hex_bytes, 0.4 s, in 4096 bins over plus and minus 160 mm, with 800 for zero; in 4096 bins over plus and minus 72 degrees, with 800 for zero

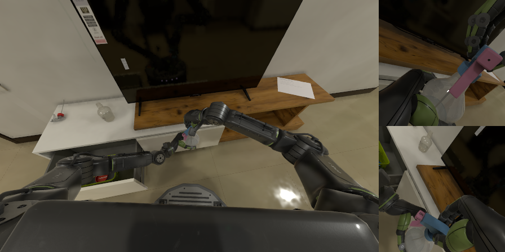R 9 527 346, -1 100 1, -70 -1 72, 14, tips 14 31 125, 20 59 125, 4 60 125, -12 60 122, -27 57 109. L 22 649 347, 94 34 9, 9 -1 -100, 68, tips 14 -5 124, 20 -88 125, 4 -88 126, -13 -88 122, -28 -85 109. Base. Camera 1140, 0 82 57, 100 0 0

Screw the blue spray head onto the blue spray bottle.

7FB8167FA7FD7E9C23FFF8157FE80080080080080080080080080080080080080080080080080080080072C8117FE7FC800800800800800800800800800800800800800800800
